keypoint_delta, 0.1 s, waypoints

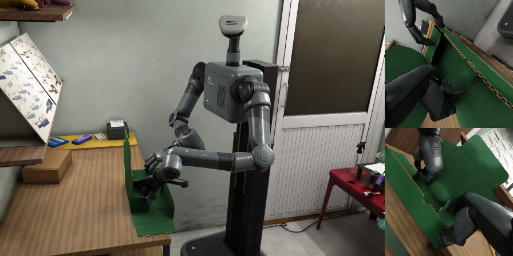R -130 735 1431, -35 94 4, -82 -28 -51, 56, tips 17 13 124, 27 85 125, 6 87 124, -16 84 121. L -165 767 1233, -43 86 -27, 39 -9 -92, 0, tips 18 -29 109, 24 -44 105, 6 -45 63, -14 -43 56. Base. Camera 807, 1 34 94, 100 -4 0

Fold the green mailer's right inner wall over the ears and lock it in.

R492505485494486530528513539t500511499i499490500m500492500r501492500 L500502500500501500500501500t502488495i499514486m500500500r500500500 B500500500
